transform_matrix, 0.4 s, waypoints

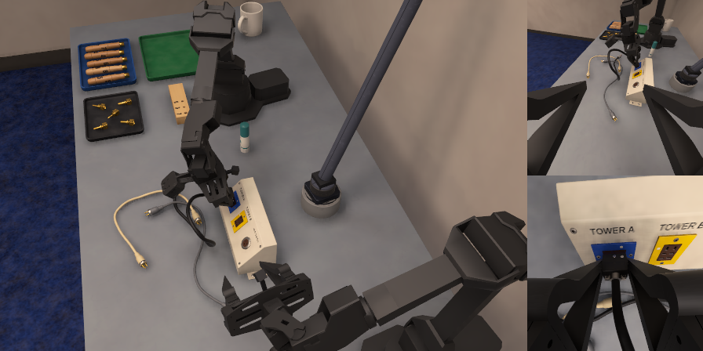R 235 -50 75, -31 5 -95, 16 99 0, 25. L 320 264 247, 4 -91 -42, -100 -4 -1, 66. Camera 511 722 1034, -30 -62 -73, -91 42 1
right matrix: -0.939 0.159 -0.306 0.235 0.151 0.987 0.049 -0.050 0.310 0.000 -0.951 0.075; gripper: 0.025
left matrix: 0.008 -0.999 0.042 0.320 -0.418 -0.042 -0.907 0.264 0.908 -0.011 -0.418 0.247; gripper: 0.066

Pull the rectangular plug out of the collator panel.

right matrix: -0.941 0.163 -0.296 0.248 0.155 0.987 0.052 -0.051 0.300 0.004 -0.954 0.085; gripper: 0.015
left matrix: 0.008 -0.999 0.042 0.320 -0.418 -0.042 -0.907 0.264 0.908 -0.010 -0.418 0.247
